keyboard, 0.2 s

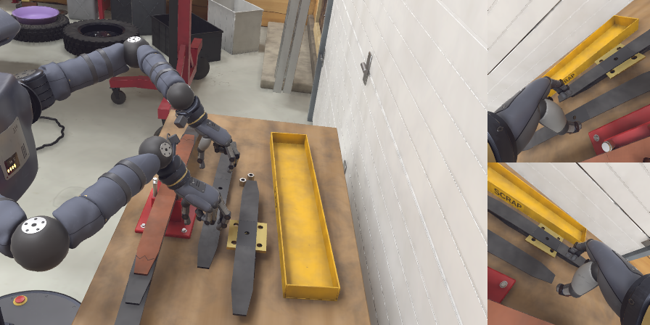R -32 759 927, 3 100 3, 100 -2 -7, 62, tips 15 8 124, 24 85 125, 6 85 125, -10 40 65, -22 39 59. L -14 760 1178, 2 100 -4, -100 2 7, 62, tips 15 -8 125, 24 -85 125, 7 -85 126, -10 -41 65, -22 -40 58. Base. Camera 892, 5 53 85, 100 -8 0

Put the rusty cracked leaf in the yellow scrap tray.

R> a47 w26 x1 ring 0 0 1 L> a47 w25 ring 0 1 0 little 1 0 1
